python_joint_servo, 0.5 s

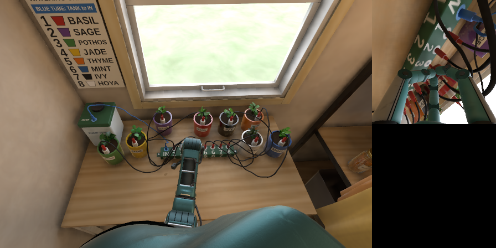R joints 48 15 84 0 -90 -12, 433 -366 67, 59 -46 -66, 54 -38 75, 3, tips 0 -5 145, 11 6 150, -10 6 150. Torso joints 713. Base. Head -40 52. Camera 88 -49 842, 47 -40 -78, -65 -76 0
arm.servo_j([0.844, 0.256, 1.472, 0.006, -1.579, -0.208])
arm.gripper.move(0.003)
arm.move_thumb(0.000, -0.005, 0.145)
arm.move_index(0.011, 0.006, 0.150)
arm.move_middle(-0.010, 0.006, 0.150)
torso.move(0.713)
base.move(0.000, 0.000, 0.000)
head.move(-0.702, 0.900)

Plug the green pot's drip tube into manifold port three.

arm.servo_j([0.844, 0.257, 1.414, 0.006, -1.523, -0.209])
arm.gripper.move(0.025)
arm.move_thumb(0.000, -0.005, 0.146)
arm.move_index(-0.025, -0.013, 0.117)
arm.move_middle(0.026, -0.013, 0.117)
head.move(-0.700, 0.900)
